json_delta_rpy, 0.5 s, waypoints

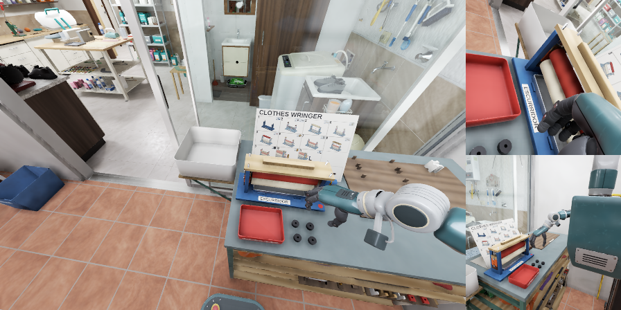R 382 -224 152, 1 1 -100, 67 74 1, 55, tips 15 12 124, 21 79 125, 4 85 125, -12 84 122, -27 84 110. Base. Camera 131 6 634, 69 10 -72, 14 -99 0

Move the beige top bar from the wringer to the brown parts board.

{"arm": {"position": {"x": 72.4, "y": 42.2, "z": 89.9}, "rotation": {"roll": 0.7, "pitch": 0.0, "yaw": -26.4}, "grip": 0.37, "thumb": {"thumb_x": 0.0, "thumb_y": 10.4, "thumb_z": 0.1}, "index": {"index_x": 0.0, "index_y": -8.2, "index_z": 0.0}, "middle": {"middle_x": -0.1, "middle_y": -11.1, "middle_z": 0.1}, "ring": {"ring_x": 0.0, "ring_y": -12.7, "ring_z": 0.1}, "little": {"little_x": 0.0, "little_y": -9.9, "little_z": -1.5}}}
